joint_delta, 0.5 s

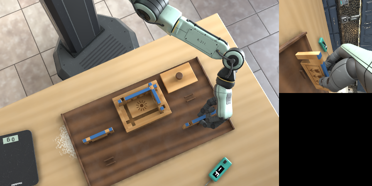R joints -10 47 45 -53 -78 23, 796 -60 88, -25 -62 -74, 93 -38 1, 7, tips 19 41 149, 32 67 151, 8 68 150, -14 50 70. Torso joints 748. Base. Camera 783 -400 1315, -18 19 -96, 72 69 0

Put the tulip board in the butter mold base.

R546416759529406339493t502514496i498491497m500494498r500501498 B500500500
